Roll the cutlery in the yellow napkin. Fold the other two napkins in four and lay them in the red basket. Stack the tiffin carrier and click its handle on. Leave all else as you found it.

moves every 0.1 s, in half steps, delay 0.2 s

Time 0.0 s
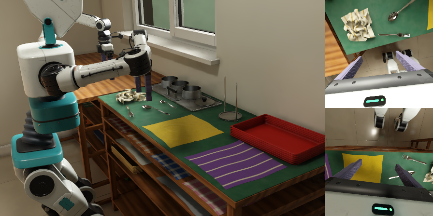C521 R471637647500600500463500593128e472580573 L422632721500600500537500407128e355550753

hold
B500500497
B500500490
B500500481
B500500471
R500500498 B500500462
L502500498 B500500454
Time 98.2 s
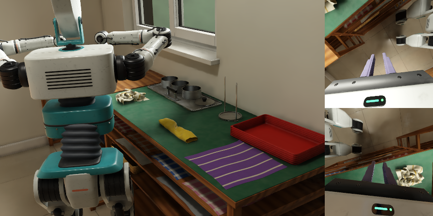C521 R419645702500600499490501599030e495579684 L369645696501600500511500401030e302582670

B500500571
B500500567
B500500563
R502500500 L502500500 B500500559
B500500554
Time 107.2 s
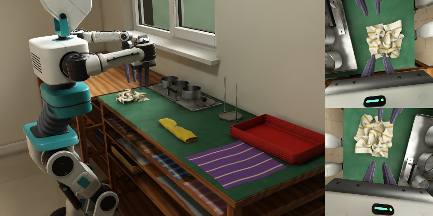C521 R466659741494599510588500548027e476589658 L447659775505599489412499452024e371592799

R503534533 L508536518
R503526523500500498500 L505528513
R503518515 L504516509
L501508504
R500502502
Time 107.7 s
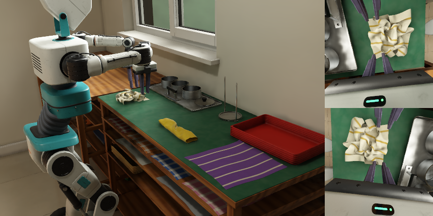C521 R466668750494599510588500548022e470595668 L449668780505599489412499453023e372596799

hold
hold
R502500500 L502500500500498500500
R503500503 L504500501500496500500
R503500503 L504500501500496498500
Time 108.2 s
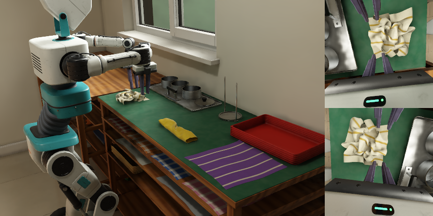C521 R466669751494599511588500548022e469595669 L450669780505599489412500452023e372597799

R503500503 L503502503500494498500
R503502503 L502502502500492500500
R503504503 L503502503500494500500
R503504503 L504504501500494500500
R503504503 L502506500500492500500
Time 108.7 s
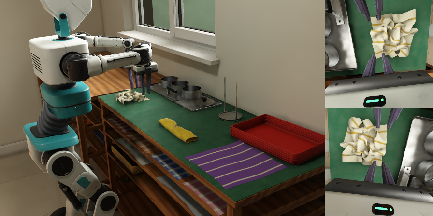C521 R467669752494599511588500548022e469596670 L450669781507599490415500448023e372597799

R502504500 L502506502500492500500
R502506500 L502506502500494500500
R502506500 L502506500500494500500
R500506502 L500506500500492500500
R500506500 L500508500500494500500
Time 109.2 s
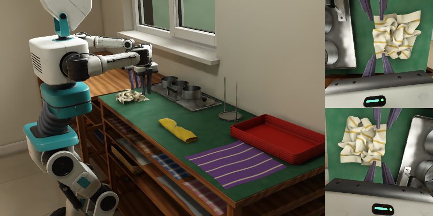C521 R468670752494599511588500548022e468596670 L451670781507599490418500442023e372597799

R500508500 L500508502500494500500
R502508500 L502508500500492500500
R502508500 L500508500500492500500
R500510500 L500510500500494500500
R500512500 L500510500500496500500
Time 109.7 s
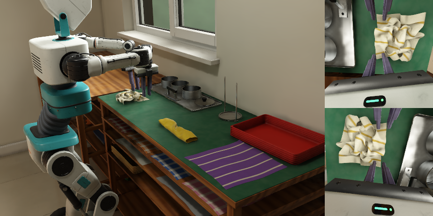C521 R468672752494599511588500548022e468597670 L451673781508599490423500436023e372598799

R498514500 L498512498
R496516499 L497514497
R494512499 L496512499
R493508496 L498508500
R493504494
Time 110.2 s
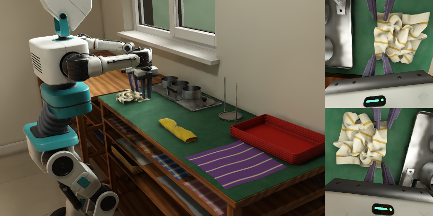C521 R468676752494599511588500548022e468599671 L451676781508599491424500435023e372600799

R495502497
hold
L498500500
hold
L500500500
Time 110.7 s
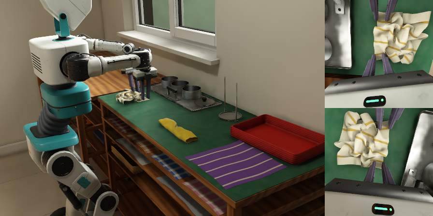C521 R467677751494599511588500548022e468600670 L451677781508599491424500435023e371600799

hold
R500502500 L502504498
R498504500 L500508498
R500504500 L500508500
R500504500 L500510498
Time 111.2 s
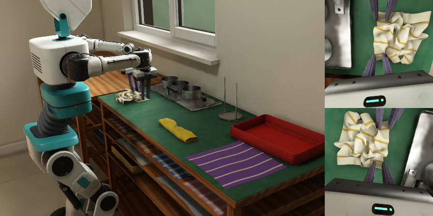C521 R466677751494599511588500548022e468600670 L451677781508599491424500435023e371600799

R500506500 L500510498500500500497
R500506500500500500494 L500508498500500500491
R498504500 L498508498
R496504499500500500490 L498508498500500500490
R497504497500500500489 L498508498500500500496
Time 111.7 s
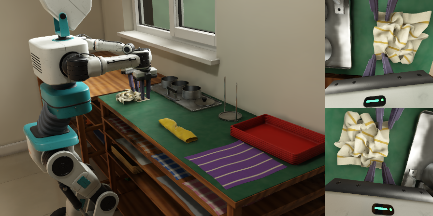C521 R466677751495599511588500548022e468600670 L450677781508599491424500435015e372600799

R495504497500500500486 L497508497500500500494
R498502498500500500500 L497508497
R498504500500500500495 L497508497498500500495
R496504499 L495508497
R496504499 L495508497500500500500
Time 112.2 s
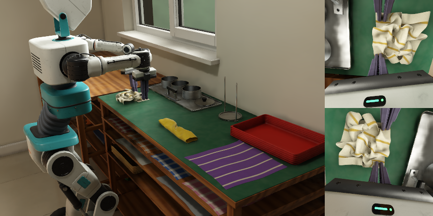C521 R465677751494599511588500548000e469600669 L450677780508599491424501435000e371600799

L495510497
hold
hold
hold
L495508497
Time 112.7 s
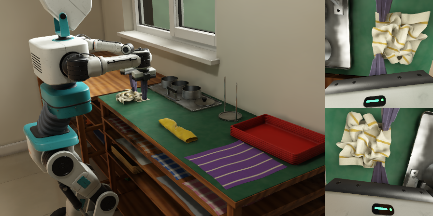C521 R465677751495599511588499548000e469600669 L450677780509599492424502435000e370600799

hold
hold
R498502500500500502506 L494506499499500504510
R498500500500498502509 L494502499499500504509
R500496500 L496498501501500504500
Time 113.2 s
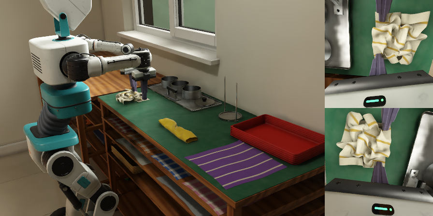C521 R465677751495599511588500548000e469600669 L450677780509599492424501435000e370600799

R502492500500500500514 L498494502503500505514
R502490500 L500492502503500505500
R502492498502500502506 L498494502505500507512
R504494499503500503500 L500496500505500505500
R506496499505500503506 L502498500503500503506
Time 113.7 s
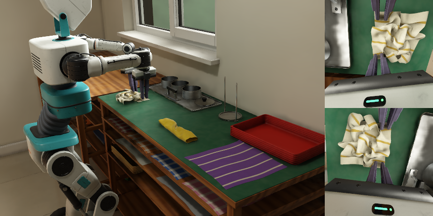C521 R465675751494599511588500548020e469599669 L449676780505600494424499435020e372600799

R504496499505500503500 L502500500503500503500
R504498499505500503506 L502500500505500505506
R504498499505500503500 L502500500505500505500
R502498500505500503500 L502500500503500503500
R500500502504500501500 L502504500
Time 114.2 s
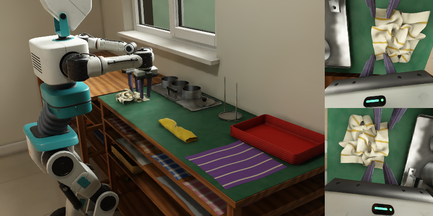C521 R466674750491598516588501548032e472599665 L449675780500600498424499435032e376599797

R500500500502500500500 L500508500
L500510500
L500508500
hold
L500502500
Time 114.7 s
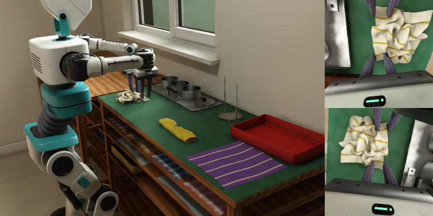C521 R466674750489598518588501548032e473600663 L450677780499600499424499435032e377599797

hold
hold
hold
hold
L500504500
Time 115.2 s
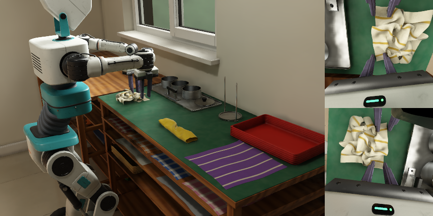C521 R466674750489598518588501548032e473600663 L450677780500600499424499435032e377599797

L500508500
L500512500
hold
hold
hold
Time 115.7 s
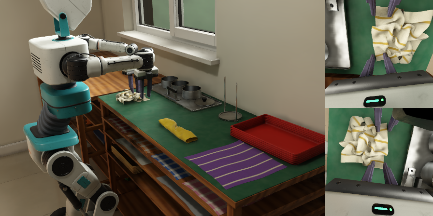C521 R466673750489598518587500548032e473600663 L450677780500600499424499435032e377600797

hold
L500510500500500500494
L498510498
L497510497500500498489
L497510497
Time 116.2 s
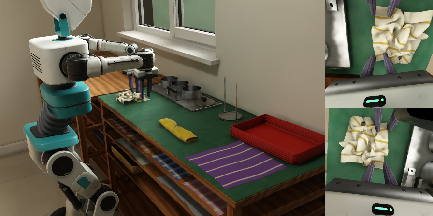C521 R466674750489598518588500548032e473600663 L450677780499600499424498435032e377600797

L495510495500500500484
L498510500
L498508500500500500493
hold
L500508500500500498497
